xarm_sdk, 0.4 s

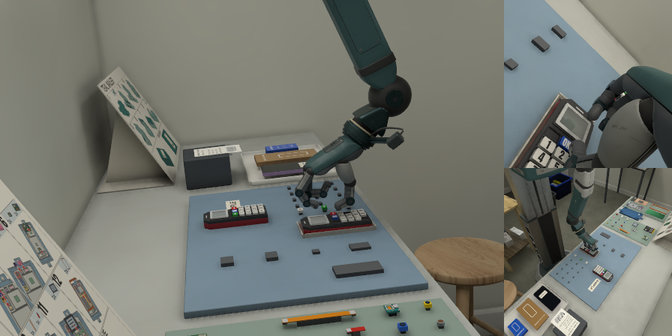R 425 50 847, 9 0 -100, 99 10 9, 16, tips 17 23 111, 18 66 107, 7 44 74. Camera 462 1191 1249, 8 -96 -26, -99 -5 -9
arm.set_servo_cartesian([424.8, 50.5, 846.9, 175.1, 0.3, 95.8])
arm.set_gripper_position(146)
arm.move_thumb(17.4, 23.4, 110.9)
arm.move_index(17.6, 66.1, 107.3)
arm.move_middle(6.5, 43.6, 74.0)

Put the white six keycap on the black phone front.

arm.set_servo_cartesian([392.7, -17.6, 851.2, 176.7, 1.4, 86.4])
arm.set_gripper_position(119)
arm.move_thumb(17.4, 26.4, 106.9)
arm.move_index(17.6, 66.9, 107.3)
arm.move_middle(6.5, 43.6, 74.1)
